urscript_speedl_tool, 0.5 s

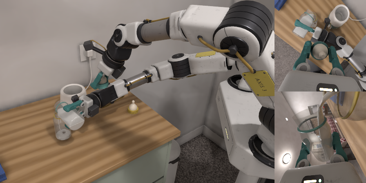R -207 511 651, -61 2 -79, -6 100 7, 60. L -104 395 699, -45 86 22, 43 0 90, 45. Camera 1531, 2 53 85, 100 -4 0

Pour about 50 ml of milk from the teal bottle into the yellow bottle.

speedl(in_tool([0.003, -0.006, -0.001, 0.03, 0.00, 0.12]), a=5) # right
rq_move(75) # right
speedl(in_tool([0.000, 0.000, 0.000, 0.00, 0.00, 0.00]), a=5) # left
rq_move(128) # left
